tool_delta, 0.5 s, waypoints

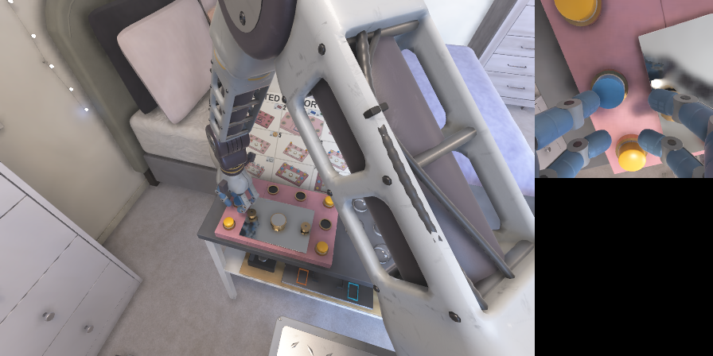R -88 600 414, 0 100 0, 85 1 -53, 38, tips 18 -26 146, 18 27 146, -18 19 144, -18 -19 145. Base. Camera 672, 0 76 64, 100 0 0

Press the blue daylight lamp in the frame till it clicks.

R499511520500500500497t500501500i500498500m500505502r500494502 B500500500
